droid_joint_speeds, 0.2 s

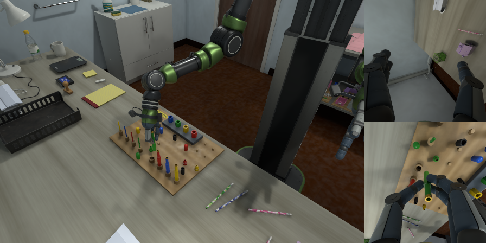R joints 20 16 68 32 -58 125, 597 -351 124, 0 0 -100, -91 -41 0, 3, tips 0 -10 146, 12 11 147, -12 10 147. L joints 0 -3 132 0 -110 0, 546 222 406, 86 0 -51, -51 0 -86, 126, tips 0 75 145, 12 -74 147, -12 -74 147. Torso joints 777. Base. Camera 1047 142 775, -60 -46 -65, -60 80 -1

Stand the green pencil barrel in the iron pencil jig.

[0.22, -0.53, 0.83, -0.01, -0.35, -0.08, 1.00, 0.000, 0.000, 0.000, 0.000, 0.000, 0.000, 0.000, 0.000, 0.000, 0.00, 0.00, -0.01, 0.00, 0.00, 0.00, 0.00, 0.000, 0.000, 0.000, 0.000, 0.000, 0.000, 0.000, 0.000, 0.000, 0.000, 0.000, 0.000, 0.00]
